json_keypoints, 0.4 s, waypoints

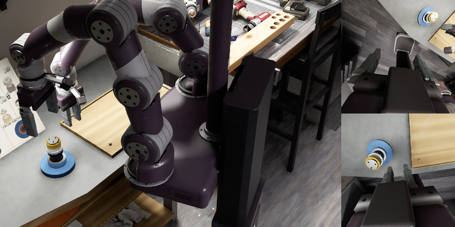R 458 -73 169, 0 0 -100, -33 -95 0, 30. L 371 184 399, 0 0 -100, 0 -100 0, 94. Base. Camera -344 1052 1309, 28 -71 -64, -93 -36 -1
{"right": {"points": [458.1, -73.1, 288.8, 465.7, -49.1, 168.9, 449.4, -96.5, 168.8]}, "left": {"points": [371.0, 184.6, 519.0, 370.8, 127.3, 399.1, 370.8, 241.3, 398.9]}, "base": [0.0, 0.0, 0.000]}

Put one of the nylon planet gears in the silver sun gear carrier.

{"right": {"points": [392.6, -196.1, 244.2, 399.6, -172.8, 124.1, 383.2, -220.1, 124.4]}, "left": {"points": [370.9, 184.0, 519.1, 370.9, 126.9, 399.2, 370.9, 240.9, 399.1]}, "base": [0.0, 0.1, 0.000]}
